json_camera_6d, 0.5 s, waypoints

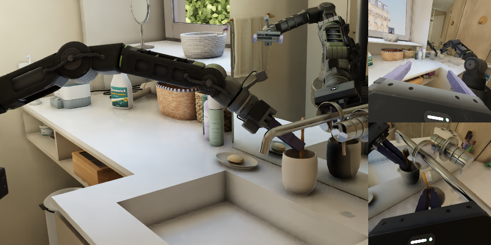R 274 54 1154, 79 61 2, 6 -5 -100, 9. L -729 -143 1563, 98 8 -18, -19 34 -92, 110. Camera 490, -4 -96 -27
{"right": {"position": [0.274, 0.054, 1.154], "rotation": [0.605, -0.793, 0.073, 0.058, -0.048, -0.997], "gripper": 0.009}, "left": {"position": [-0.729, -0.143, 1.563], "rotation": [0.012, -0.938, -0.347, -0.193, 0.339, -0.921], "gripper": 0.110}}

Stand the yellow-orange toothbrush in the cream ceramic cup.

{"right": {"position": [0.274, 0.067, 1.150], "rotation": [0.604, -0.795, 0.062, 0.067, -0.027, -0.997], "gripper": 0.000}, "left": {"position": [-0.729, -0.143, 1.563], "rotation": [0.011, -0.938, -0.348, -0.192, 0.339, -0.921], "gripper": 0.110}}
